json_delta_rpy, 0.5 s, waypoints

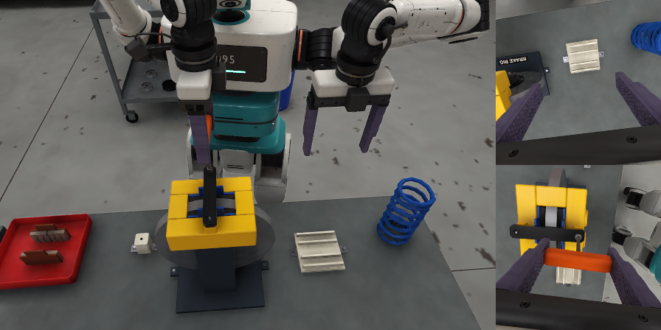R 417 8 1202, 0 0 -100, -99 -12 0, 83. L 367 264 1167, 0 0 -100, -20 98 0, 108. Base. Camera 883 148 1641, -68 -9 -73, -12 99 0

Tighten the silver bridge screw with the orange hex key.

{"right": {"position": {"x": 0.3, "y": -0.3, "z": 7.0}, "rotation": {"roll": 0.1, "pitch": 0.1, "yaw": 14.9}, "grip": 0.57}, "left": {"position": {"x": 0.2, "y": -0.2, "z": -0.1}}, "base": {"forward": -0.1, "left": 0.1, "turn_left": 0.0}}
